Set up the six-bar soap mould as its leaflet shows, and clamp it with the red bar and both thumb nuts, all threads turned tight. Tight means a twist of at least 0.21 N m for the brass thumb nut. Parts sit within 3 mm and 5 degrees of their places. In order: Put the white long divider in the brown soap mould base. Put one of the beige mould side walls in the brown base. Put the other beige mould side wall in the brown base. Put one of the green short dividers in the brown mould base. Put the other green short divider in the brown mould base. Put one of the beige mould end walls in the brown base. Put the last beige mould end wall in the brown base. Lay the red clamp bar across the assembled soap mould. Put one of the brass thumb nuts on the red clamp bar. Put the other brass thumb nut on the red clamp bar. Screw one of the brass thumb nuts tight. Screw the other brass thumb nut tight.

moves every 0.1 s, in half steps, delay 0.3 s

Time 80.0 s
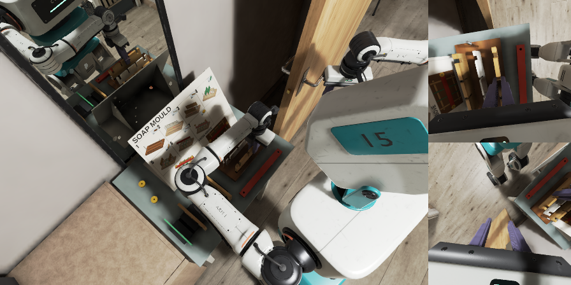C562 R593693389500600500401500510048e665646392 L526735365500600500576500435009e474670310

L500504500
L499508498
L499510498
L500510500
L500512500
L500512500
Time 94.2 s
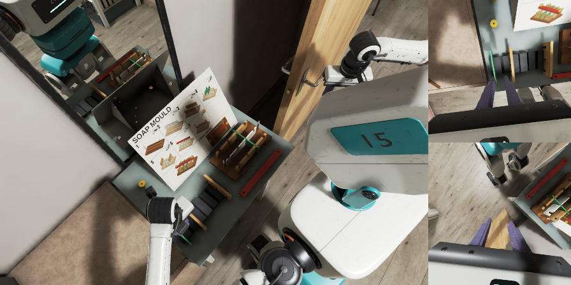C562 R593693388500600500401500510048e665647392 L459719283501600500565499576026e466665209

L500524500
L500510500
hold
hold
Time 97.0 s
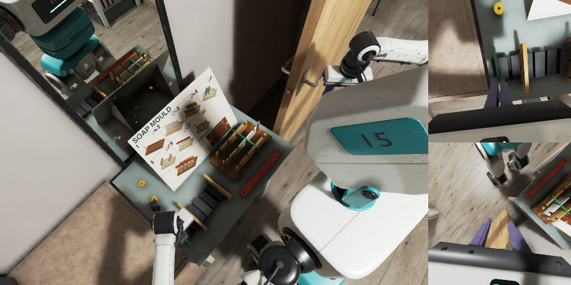C562 R593693389500600500401500510048e665647392 L458733282500600500565500576004e467666207

Re500498500 L558456584e446488596
L564474592
L566488595
L569494596
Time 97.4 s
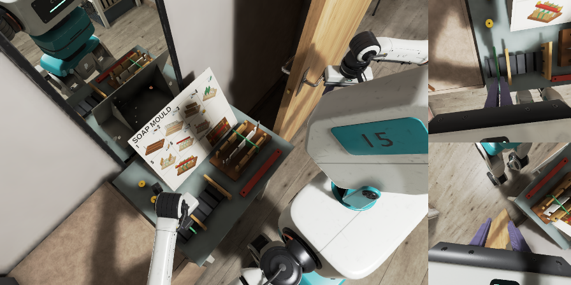C562 R593693389500600500401500510048e665646392 L467718295500600500565500576004e459665221

L569498596
L569500596e493488623
L569500596e503486620
L567500597e515488620
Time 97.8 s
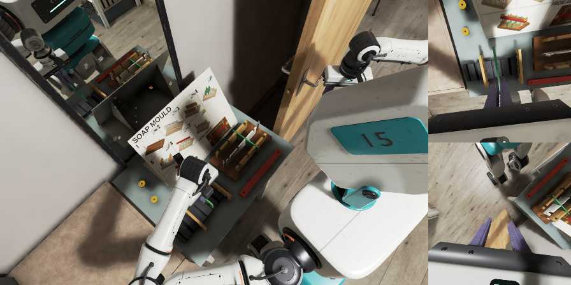C562 R593693389500600500401500510048e665646392 L482716316500600499565501576004e451663249

L567500597
L569500596
L567500597
L565504594
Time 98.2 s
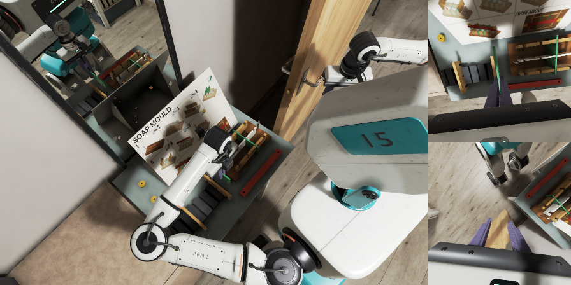C562 R593693389500600500401500510048e665647392 L497716337500600499564501576004e454660277

L558514584
L547526567
L526532543
L509532518
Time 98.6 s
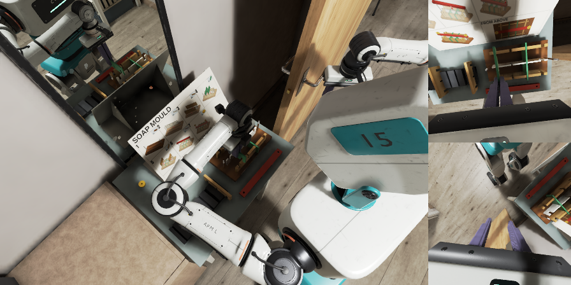C562 R593693389500600500401500510048e665646392 L512717357500600499564501576004e465660299

L501524504
hold
L497502499
hold
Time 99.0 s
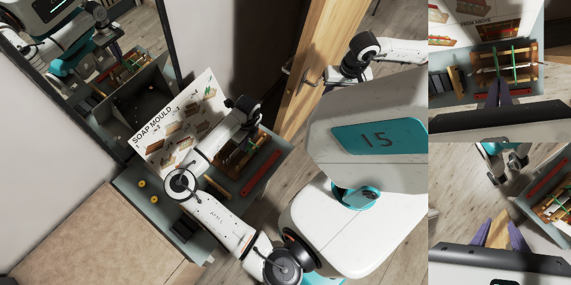C562 R593693389500600500401500510048e665647392 L515724363500600500565500576004e469663304

hold
L500500500
hold
L500502500
L498506501
L498510501
L500510500
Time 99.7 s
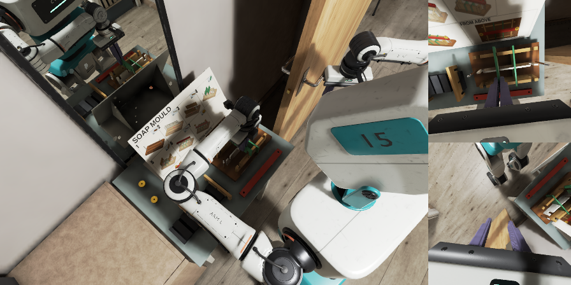C562 R593693389500600500401500510048e665647392 L515724363500600500565500576004e468663304

L500510500
L500512500
L500512500
L500510500
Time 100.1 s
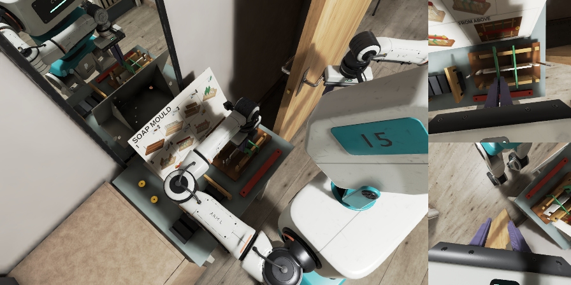C562 R593693389500600500401500510048e665647392 L515726363500600500565500576004e468664304

L500510500
L500512500
L500512500
L500510500
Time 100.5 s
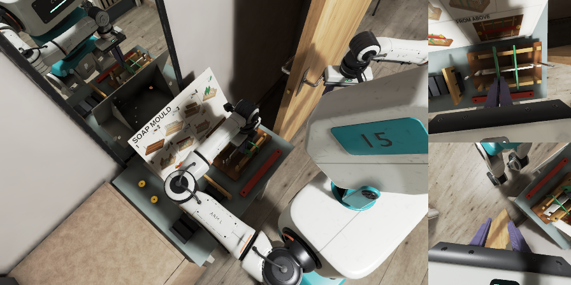C562 R593693389500600500401500510048e665647392 L515729363500600500565500576004e468665304

L500510500
L500512500
L500512500
L500510500
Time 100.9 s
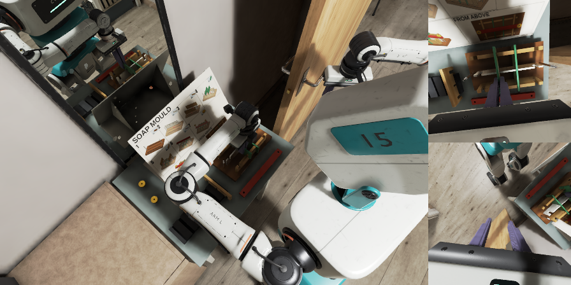C562 R593693389500600500401500510048e665647392 L515731363500600500565500576004e468667304

L500510500
L500512500
L500512500
L500510500
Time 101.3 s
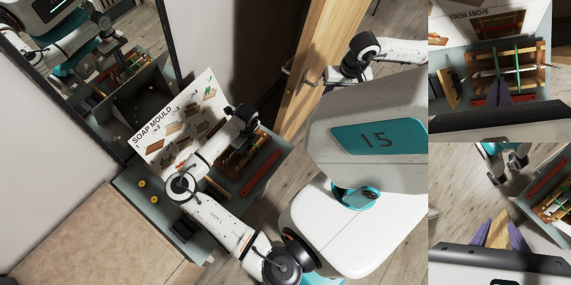C562 R593693389500600500401500510048e665647392 L515734363500600500565500576004e468668304

L500510500
L500510500
L500512500
L500512500
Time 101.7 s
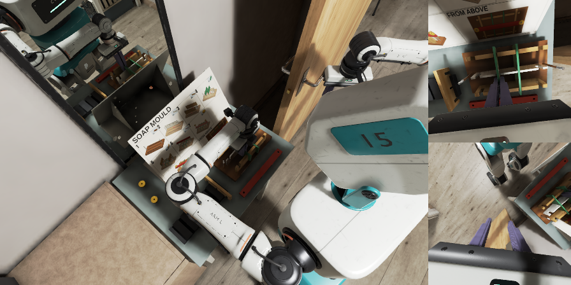C562 R593693389500600500401500510048e665647392 L515736363500600500565500576004e468669304

L500510500
L500508500
hold
hold
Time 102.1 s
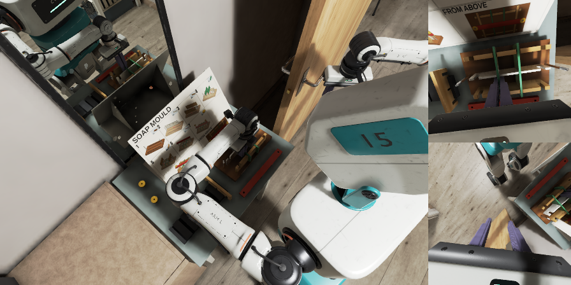C562 R593693389500600500401500510048e665647392 L515739363500600500565500576004e468670304

L500502500500500500522
hold
L500500500
hold
L500500500
hold
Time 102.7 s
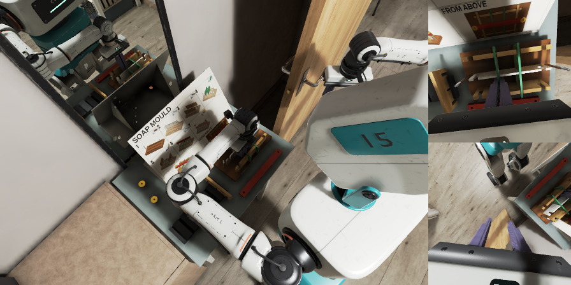C562 R593693389500600500401500510048e665647392 L515739363500600500565500576023e468671304

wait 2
L500480500
L499456498
L496432493
L492418484
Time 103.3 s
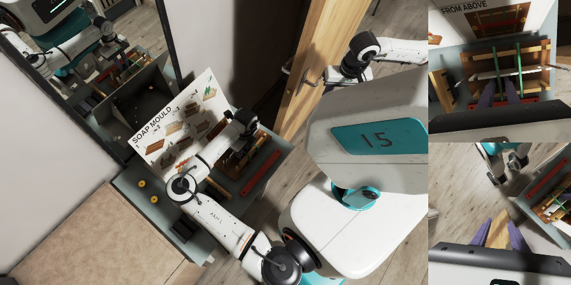C562 R593693389500600500401500510048e665647392 L515739363500600500565500576026e468670304

L477422455
L460440426
L450464406
L445486400
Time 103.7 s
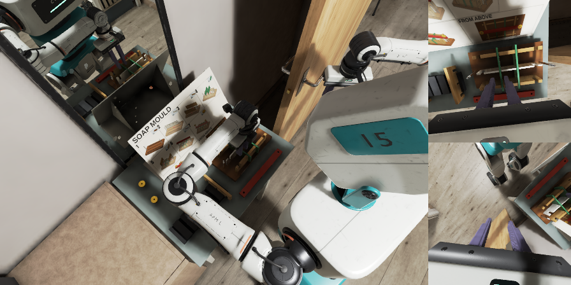C562 R593693389500600500401500510048e665647392 L514723360500600500565500576026e465662300

L444506398
L449522402
L460542421e477518407
L472554447
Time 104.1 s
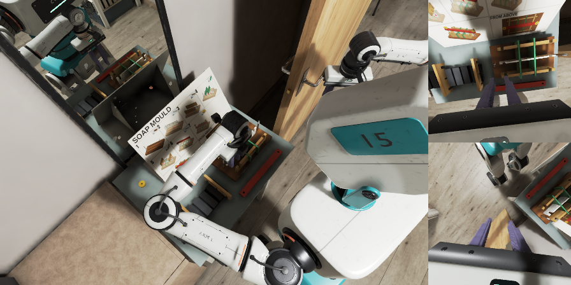C562 R593693389500600500401500510048e665647392 L502716340500600501565499576026e455661278

L487552473
L496540491
L499522498
L499510498
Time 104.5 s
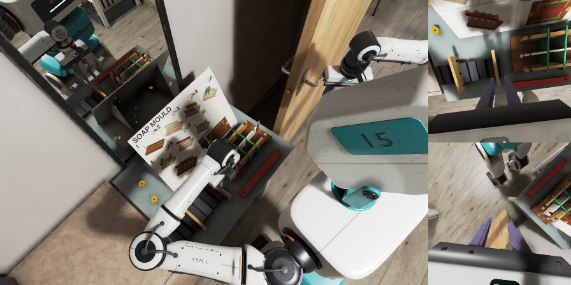C562 R593693389500600500401500510048e665646392 L495726325500600500565499576026e451666263

hold
L500502500
hold
hold
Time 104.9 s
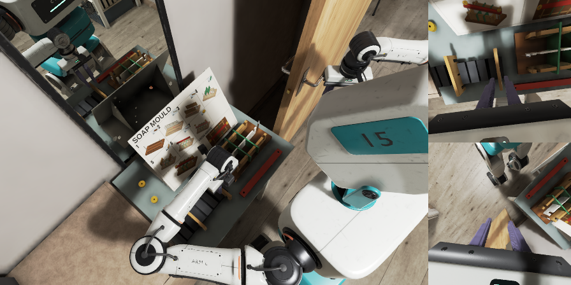C562 R593693389500600500401500510048e665646392 L494730324500600500565500576026e451667263

L500516500
L500532500
L500542500
L500544500
L500538500
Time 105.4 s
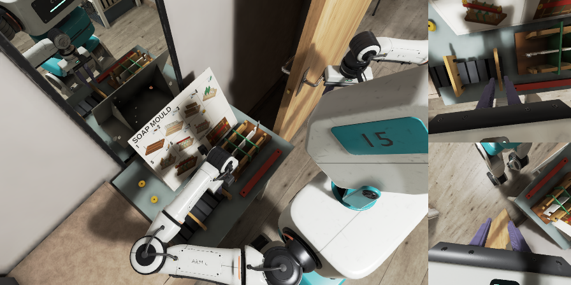C562 R593693389500600500401500510048e665646392 L494733324500600500565500576026e451669263

L500528500
L500514500
hold
hold
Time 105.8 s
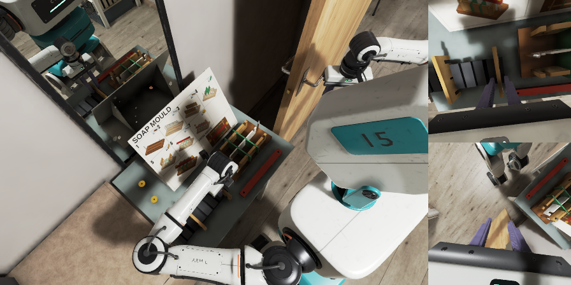C562 R593693389500600500401500510048e665646392 L494741324500600500565500576026e452673262

L500500500501500502474
hold
L500502500
hold
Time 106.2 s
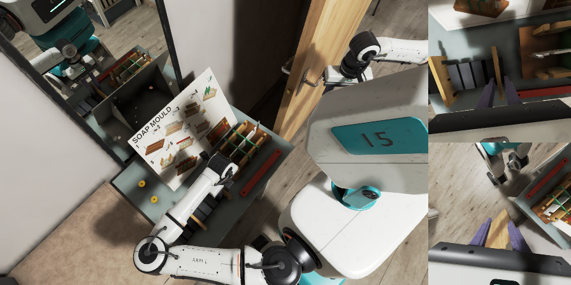C562 R593693389500600500401500510048e665646392 L494742324500600500565500576026e452673262

hold
hold
hold
hold
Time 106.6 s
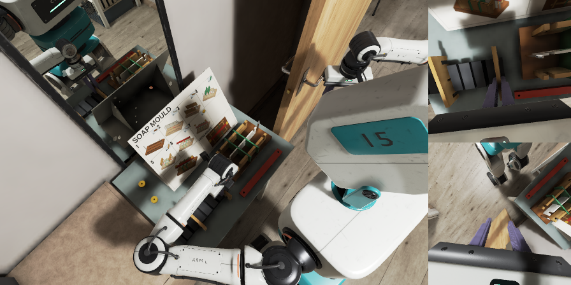C562 R593693389500600500401500510048e665646392 L494743324500600500565500576009e452673262

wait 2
L500478500
L500454500
L501428502
L506412508499500498500e499456517
L523416535e508456552
L540432564e518464589
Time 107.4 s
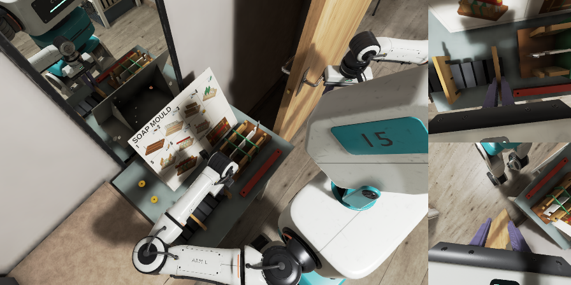C562 R593693389500600500401500510048e665646392 L494736324500600500565500576009e451669263

L553454583e529470605
L559472593
L563486595
L564494597
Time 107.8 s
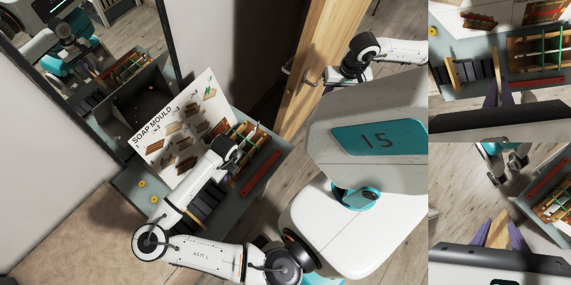C562 R593693389500600500401500510048e665647392 L500719334500600499565500576009e455661279

L563500598
L561502599
L563502598
L560504594
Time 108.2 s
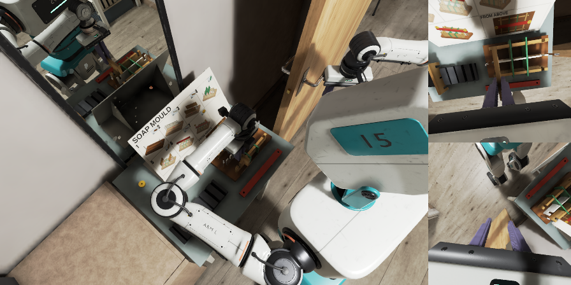C562 R593693389500600500401500510048e665647392 L514716355500600499565501576009e467658302

L552516585
L541528569
L523534542
L508532519
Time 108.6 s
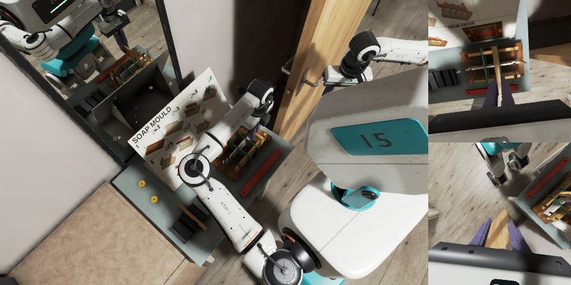C562 R593693389500600500401500510048e665647392 L528717376500600498565501576009e485658319

L499522506
L500512500
hold
hold
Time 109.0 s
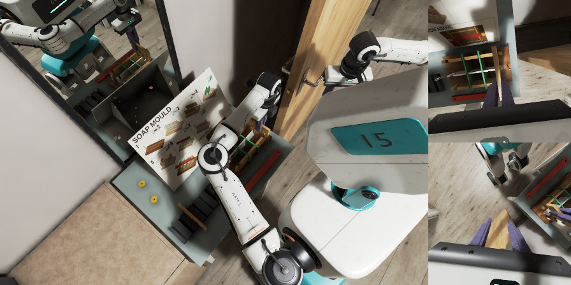C562 R593693389500600500401500510048e665647392 L533723384500600500565500576009e490661322

L498500501
hold
hold
L500502500
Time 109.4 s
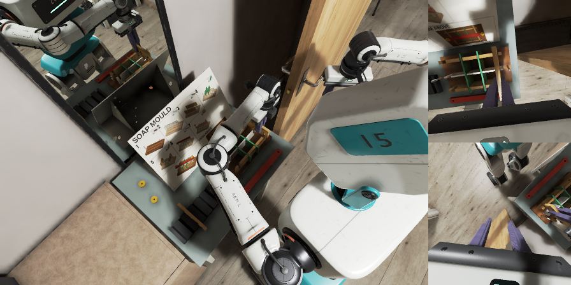C562 R593693389500600500401500510048e665647392 L533724384500600500565500576009e490661322

L500504500
L500508500
L500510500
L500510500
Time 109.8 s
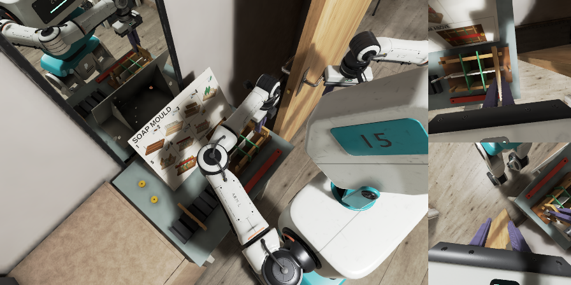C562 R593693389500600500401500510048e665647392 L533725384500600500565500576009e490662322

L500510500
L500512500
L500512500
L500510500
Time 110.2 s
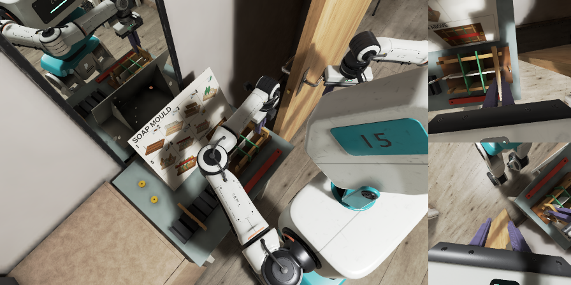C562 R593693389500600500401500510048e665647392 L533727384500600500565500576009e490663322

L500510500
L500512500
L500512500
L500510500
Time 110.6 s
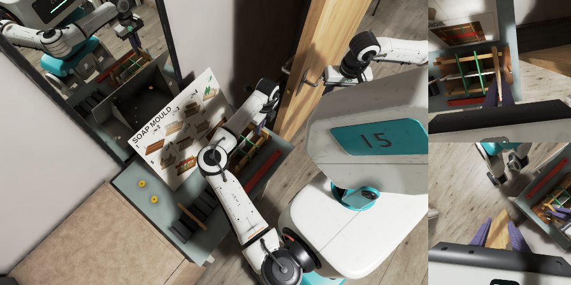C562 R593693389500600500401500510048e665647392 L533729384500600500565500576009e489664322

L500510500
L500510500
L500512500
L500512500
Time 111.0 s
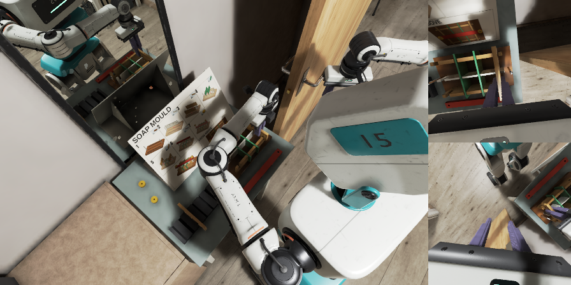C562 R593693389500600500401500510048e665647392 L533732384500600500565500576009e489665322

L500512500
L500512500
L500510500
L500510500
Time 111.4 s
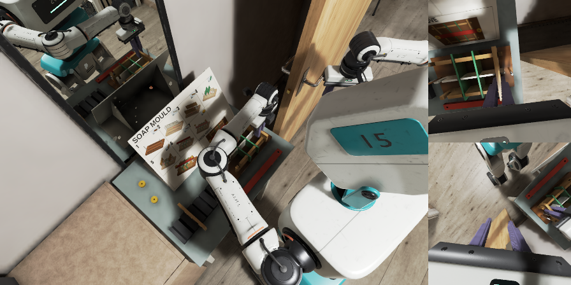C562 R593693389500600500401500510048e665647392 L533734384500600500565500576009e489667322

L500510500
L500510500
L500512500
L500512500
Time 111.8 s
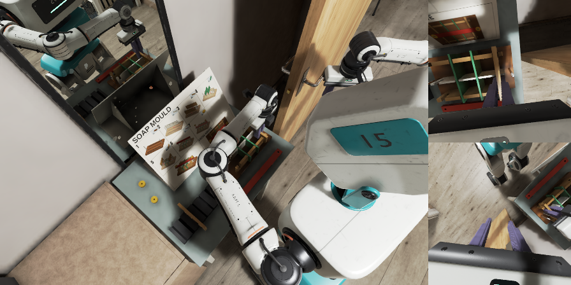C562 R593693389500600500401500510048e665647392 L533737384500600500565500576009e489668322

L500510500
hold
hold
L500500500499500498517
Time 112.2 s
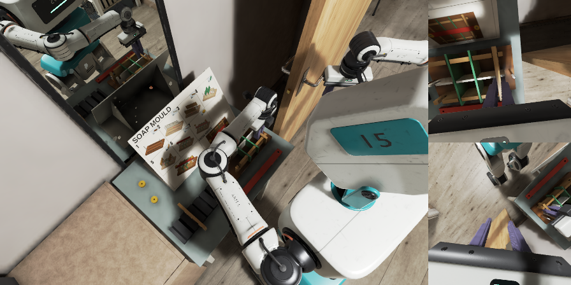C562 R593693389500600500401500510048e665647392 L533739384500600500565500576009e489669322

hold
hold
hold
hold
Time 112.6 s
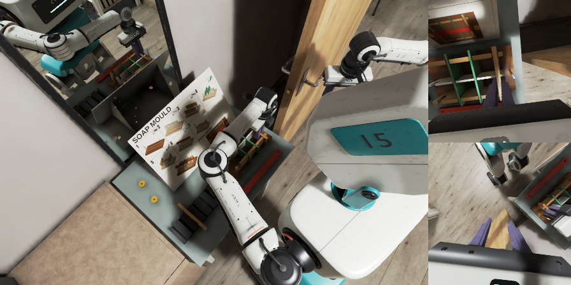C562 R593693389500600500401500510048e665647392 L533739384500600500565500576017e489669322

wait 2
L500478500
L499452498
L497424495
L492406488
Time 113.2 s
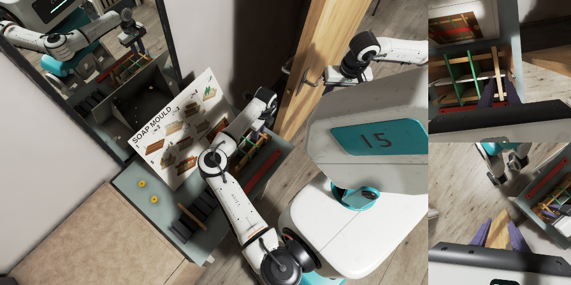C562 R593693389500600500401500510048e665647392 L533739384501600500565500576026e489668322

L477398469
L463404448
L448422429
L439442416
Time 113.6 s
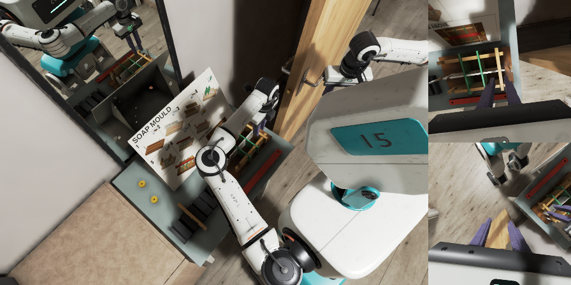C562 R593693389500600500401500510048e665647392 L531721382501600500565499576026e486658319

L432458406e427468419
L431472400e429470408
L430482398e435486402
L428490399
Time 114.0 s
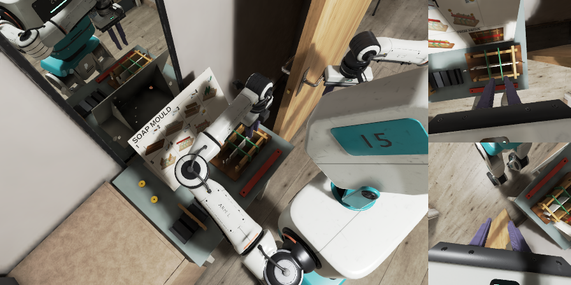C562 R593693389500600500401500510048e665647392 L519705365500600501565499576026e471651304

L428496399
L428500399
L427502397
L427502397
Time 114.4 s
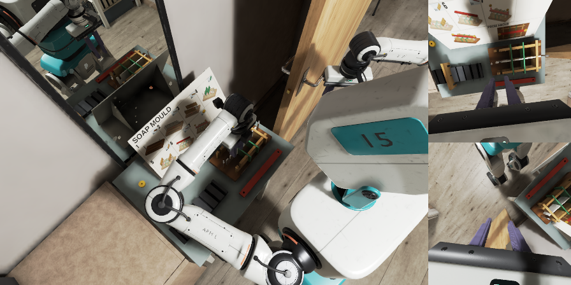C562 R593693389500600500401500510048e665647392 L504701343500600501565499576026e457650281

L427502397
L428504399
L428512399
L431524404
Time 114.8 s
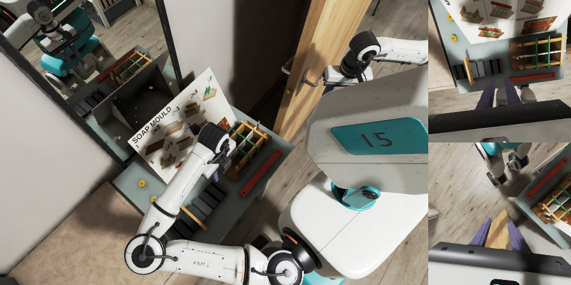C562 R593693389500600500401500510048e665647392 L488701321501600501565499576026e452655254

L450558428
L471588457
L487598480
L494592494
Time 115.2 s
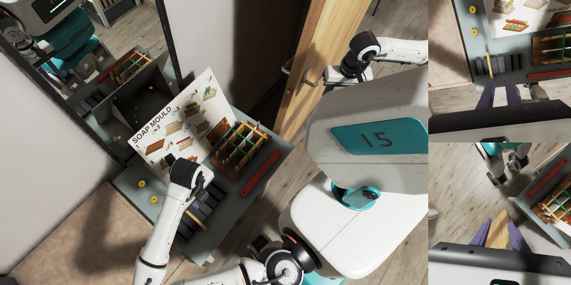C562 R593693389500600500401500510048e665647392 L473705300501600501564499576026e456662228

L499570498
L500544500
L500522500
L500510500
